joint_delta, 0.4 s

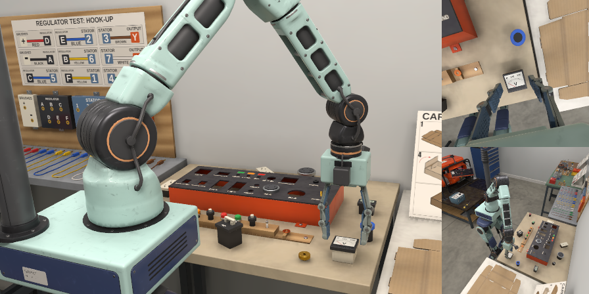R joints 31 40 -12 108 14 33 -52, 386 -308 66, -1 0 -100, 0 -100 0, 70. Torso joints 415. Base. Camera -578 -494 560, 86 43 -28, 43 -90 -6

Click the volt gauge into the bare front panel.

R504517507498503484496471
